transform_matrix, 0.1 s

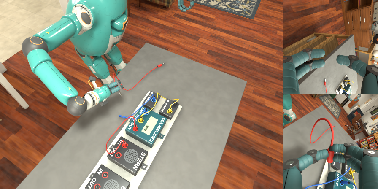R 429 -428 160, 9 90 -42, 66 26 70, 5, tips 0 -12 129, 12 10 130, -12 10 131. L 485 280 199, 67 -18 -72, 65 -32 68, 21, tips 0 20 130, 12 -19 131, -12 -19 131. Base. Camera 797 -849 849, -29 51 -81, 86 51 1
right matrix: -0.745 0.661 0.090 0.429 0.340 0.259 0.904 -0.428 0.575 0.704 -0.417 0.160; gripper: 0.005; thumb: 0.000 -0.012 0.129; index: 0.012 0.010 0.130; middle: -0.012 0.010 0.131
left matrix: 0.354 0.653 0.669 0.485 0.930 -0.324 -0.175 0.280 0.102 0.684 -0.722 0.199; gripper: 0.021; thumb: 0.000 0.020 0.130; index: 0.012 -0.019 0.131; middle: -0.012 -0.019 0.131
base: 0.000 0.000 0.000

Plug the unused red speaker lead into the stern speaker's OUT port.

right matrix: -0.547 0.788 0.283 0.432 0.438 -0.019 0.899 -0.480 0.714 0.615 -0.335 0.166; gripper: 0.000; thumb: 0.000 0.005 0.117; index: 0.012 -0.004 0.122; middle: -0.012 -0.007 0.122
left matrix: 0.353 0.654 0.669 0.486 0.930 -0.324 -0.174 0.280 0.103 0.683 -0.723 0.199; thumb: 0.000 0.020 0.129; index: 0.012 -0.018 0.130; middle: -0.012 -0.019 0.130
